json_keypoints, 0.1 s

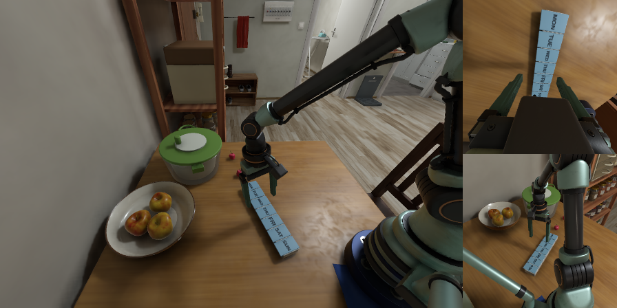R 286 191 103, -15 -10 -98, -9 -99 12, 73. Camera 55 418 518, 68 -38 -63, -49 -87 0
{"arm": {"points": [303.7, 202.8, 220.8, 290.1, 236.7, 97.4, 281.3, 144.8, 108.1]}}

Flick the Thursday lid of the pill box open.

{"arm": {"points": [303.2, 192.9, 199.4, 288.6, 226.4, 76.1, 278.7, 134.7, 87.3]}}
